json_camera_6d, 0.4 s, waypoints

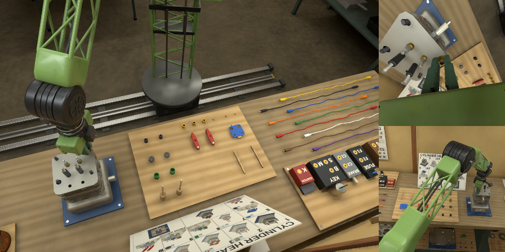R -304 74 716, -9 52 85, 9 -84 53, 12. Base. Camera 864, 9 -53 -85
{"arm": {"position": [-0.304, 0.074, 0.716], "rotation": [-0.992, -0.121, -0.031, 0.086, -0.843, 0.531], "gripper": 0.012}, "base": [0.000, 0.000, 0.000]}

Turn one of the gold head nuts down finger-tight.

{"arm": {"position": [-0.303, 0.074, 0.716], "rotation": [-0.724, -0.618, 0.306, 0.684, -0.586, 0.434], "gripper": 0.000}, "base": [0.000, 0.000, 0.000]}
